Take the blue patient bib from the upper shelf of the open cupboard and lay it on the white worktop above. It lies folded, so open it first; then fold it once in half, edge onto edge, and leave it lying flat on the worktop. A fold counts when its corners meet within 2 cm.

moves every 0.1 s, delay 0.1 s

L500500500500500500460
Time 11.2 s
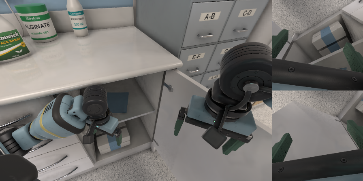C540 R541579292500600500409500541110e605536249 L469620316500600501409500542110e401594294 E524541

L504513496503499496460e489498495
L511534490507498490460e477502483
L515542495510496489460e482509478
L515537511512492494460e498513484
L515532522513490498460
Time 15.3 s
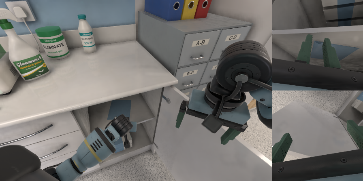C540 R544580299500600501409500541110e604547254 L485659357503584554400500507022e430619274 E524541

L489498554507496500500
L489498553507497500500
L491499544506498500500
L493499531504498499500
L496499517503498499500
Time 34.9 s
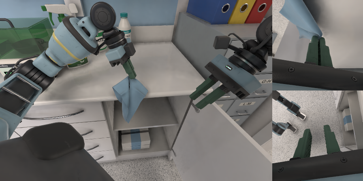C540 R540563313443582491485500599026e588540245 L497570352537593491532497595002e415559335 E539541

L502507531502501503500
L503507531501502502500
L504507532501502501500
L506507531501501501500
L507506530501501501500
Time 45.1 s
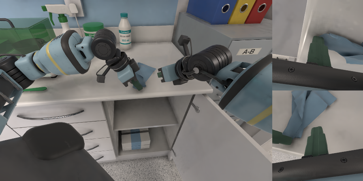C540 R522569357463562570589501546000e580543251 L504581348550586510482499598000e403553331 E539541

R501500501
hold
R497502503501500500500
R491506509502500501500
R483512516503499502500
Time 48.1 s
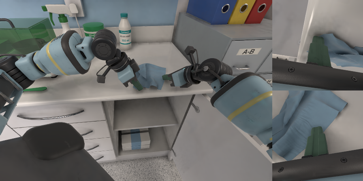C540 R529579368450555567580500560000e570555255 L504581348550586510482499598000e403553332 E539541

L500497500499501501500
L500489501499503500521
L501485502500507498500e501493501
L500487502500512497500
L499490503499516497500
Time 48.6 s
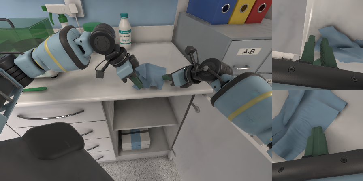C540 R529579368450555567580500560000e570554255 L504577348552585506489500599020e403552332 E539541

L498493503499517496500
L498494502500517495500
L498494502500517495500
L499494502499518496500
L499494502500517496500
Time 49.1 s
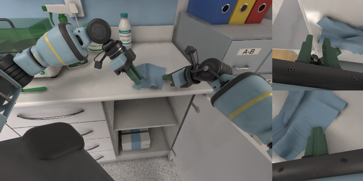C540 R529579368450555567580500560000e570554255 L503573349557581487521501598021e402552331 E539541

L499495502500513497500
L499497501500509498500
L500499501500505499500
hold
hold
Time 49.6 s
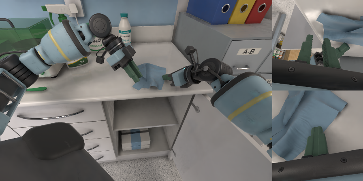C540 R529579368450555567580500560000e570554255 L502571350557579477539499592021e405553332 E539541

hold
hold
hold
L500501501
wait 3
L501506502500503499500
L502512503501506498500
L502515503501507497500
L501515502501507497500
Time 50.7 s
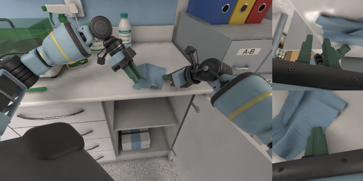C540 R529579368450555567580500560000e570554255 L502573350557578475542498591021e405554332 E539541

L501515502500505498500e499502499
L501514501500503499500
L501512501
L500511501
L500507501
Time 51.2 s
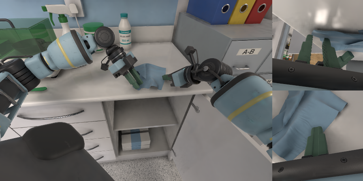C540 R529579368450555567580500560000e570555255 L503581351558576471549496587021e405556332 E539541

hold
hold
L500505501500500501490
L500505501500500501490
hold
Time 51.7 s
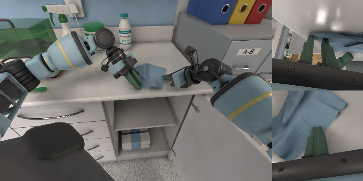C540 R530579368450555567580500560000e570555255 L503581351558576470549496587012e405556332 E539541

L500505500500500501503
L500505500500500501496
hold
hold
L500505501500500501503
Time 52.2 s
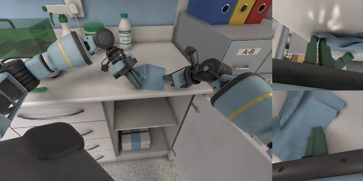C540 R530579368450555567580500560000e570555255 L503581351558576471550496587006e405556332 E539541

L500505501500500501495
hold
hold
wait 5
L500502501
L499495501
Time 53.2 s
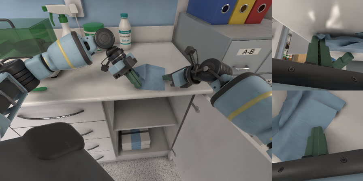C540 R530579368450555567580500560000e570555255 L503581351558576471550496587002e405556332 E539541

L498489501
L498485501
L499488502
hold
hold
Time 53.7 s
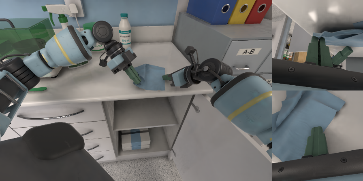C540 R530579368450555567580500560000e570555255 L502576351557576471550496587002e405555332 E539541

L500500500
hold
L498496502499498500500
L495489504498496499500
L489484507497493498500
L484483511496491497500
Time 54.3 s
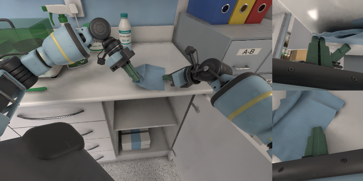C540 R529579368450555567580500560000e570554255 L500572352559575472546497589002e404554332 E539541

R502506501499502499500 L482488515496489496500
R502506501499504499500 L482496518497489495500
R502506501499506499500 L485503519498490495500
R502506501499507499500 L490506519498491496500
R502506501499507499500 L494508518499493498500
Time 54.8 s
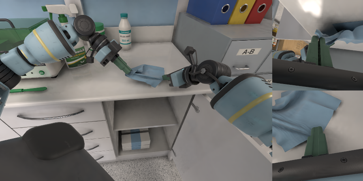C540 R529579368454555570584500555000e572554254 L492569360570569480528499596002e395551327 E539541

R502506500498506499500 L496509516499495498500
R502506500498505499500 L497507512500497499500
L498504507500498500500
L499501502
hold
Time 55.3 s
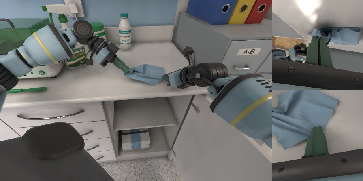C540 R530579368460555573588500548000e574553253 L490572366573567484522500598002e393551326 E539541

hold
L501503497500498502500
R502504500 L503506494501496504500
R501496499499500500500 L503508493501496505500
R498487498499498500525 L503507494501496504500
R489484492499493499500 L503504496500497503500
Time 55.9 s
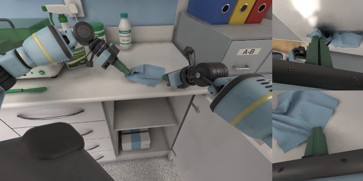C540 R530579368460556573588500548000e574552253 L491574364570570488517500598002e392551325 E539541

R480490485498487498500 L501501498500499501500
R476496482497484498500
R476499482497484499500
R480500485498487499500
R485500489499490499500
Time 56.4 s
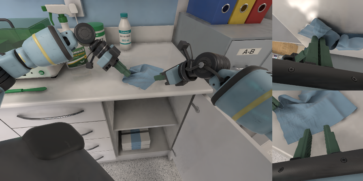C540 R520574360447559561575500566025e573551254 L492575363569571490515500599002e392551325 E539541

R492499494
hold
hold
hold
hold
hold
